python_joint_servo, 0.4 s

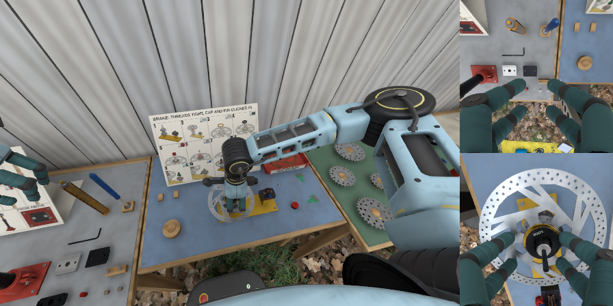R joints 97 34 -112 121 -94 72 -85, 361 -81 883, 0 0 -100, 99 -15 0, 50, tips 18 -32 131, 19 34 131, -19 32 131, -19 -32 131. L joints 147 81 -124 118 -72 106 -53, 369 352 1098, 0 0 -100, 0 -100 0, 24, tips 19 20 131, 19 -20 131, -19 -20 131, -19 20 131. Torso joints 694. Base. Camera 130 -15 1391, 64 -14 -76, -21 -98 0
right.servo_j([1.692, 0.595, -1.952, 2.108, -1.649, 1.249, -1.487])
right.gripper.move(0.050)
right.move_thumb(0.018, -0.032, 0.131)
right.move_index(0.019, 0.034, 0.131)
right.move_middle(-0.019, 0.032, 0.131)
right.move_ring(-0.019, -0.032, 0.131)
left.servo_j([2.568, 1.420, -2.172, 2.065, -1.265, 1.847, -0.927])
left.gripper.move(0.024)
left.move_thumb(0.019, 0.020, 0.131)
left.move_index(0.019, -0.020, 0.131)
left.move_middle(-0.019, -0.020, 0.131)
left.move_ring(-0.019, 0.020, 0.131)
torso.move(0.694)
base.move(0.000, 0.000, 0.000)

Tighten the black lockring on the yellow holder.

right.servo_j([1.690, 0.565, -1.950, 2.047, -1.626, 1.243, -2.343])
right.gripper.move(0.047)
right.move_index(0.019, 0.032, 0.131)
left.servo_j([2.566, 1.422, -2.174, 2.067, -1.269, 1.845, -0.926])
left.move_index(0.019, -0.020, 0.132)
left.move_middle(-0.019, -0.020, 0.132)
torso.move(0.696)
